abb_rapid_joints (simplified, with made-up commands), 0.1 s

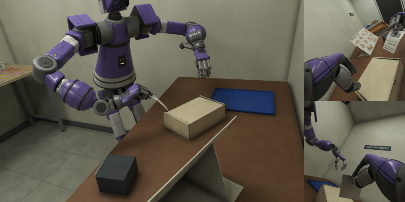R joints 87 57 -109 95 35 50 39, 445 -77 202, 15 86 -49, 27 44 86, 0, tips 16 42 123, 17 52 125, 6 45 63, -10 43 56. L joints 56 73 -45 122 60 -42 20, 479 217 223, 22 -13 -97, -83 49 -26, 29, tips 15 -25 124, 21 -69 126, 4 -69 125, -13 -70 122. Torso joints 488. Base. Camera 1226 -548 611, -77 47 -43, 56 82 -11
T_ROB_R: MoveAbsJ [87.0,56.9,-109.1,94.6,35.0,49.9,39.4], v10, fine, tool0;
T_ROB_R: g_MoveTo 0.0;
T_ROB_R: Set_thumb [15.6,42.1,123.2];
T_ROB_R: Set_index [16.8,52.3,124.9];
T_ROB_R: Set_middle [6.4,45.0,63.1];
T_ROB_R: Set_ring [-10.1,43.1,56.1];
T_ROB_L: MoveAbsJ [56.0,72.7,-45.3,122.1,59.7,-41.8,19.8], v10, fine, tool0;
T_ROB_L: g_MoveTo 29.5;
T_ROB_L: Set_thumb [15.5,-24.8,124.0];
T_ROB_L: Set_index [21.2,-69.2,125.6];
T_ROB_L: Set_middle [4.0,-69.2,124.9];
T_ROB_L: Set_ring [-12.6,-70.0,121.5];
Set_torso [488.0];
Set_base [0.0,0.0,0.0];

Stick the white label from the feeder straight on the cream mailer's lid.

T_ROB_R: MoveAbsJ [77.6,56.5,-99.3,104.1,52.6,36.0,17.9], v400, fine, tool0;
T_ROB_R: Set_thumb [19.9,53.1,119.1];
T_ROB_R: Set_index [18.6,41.2,120.5];
T_ROB_R: Set_middle [6.4,45.0,63.0];
T_ROB_R: Set_ring [-10.1,43.2,56.1];
T_ROB_L: MoveAbsJ [57.4,72.1,-46.0,120.1,64.2,-41.9,14.4], v80, fine, tool0;
T_ROB_L: Set_thumb [15.5,-25.1,123.9];
T_ROB_L: Set_index [21.2,-69.7,125.0];
T_ROB_L: Set_middle [4.1,-69.1,125.0];
T_ROB_L: Set_ring [-12.6,-70.3,121.5];
Set_base [0.2,-0.1,0.0];
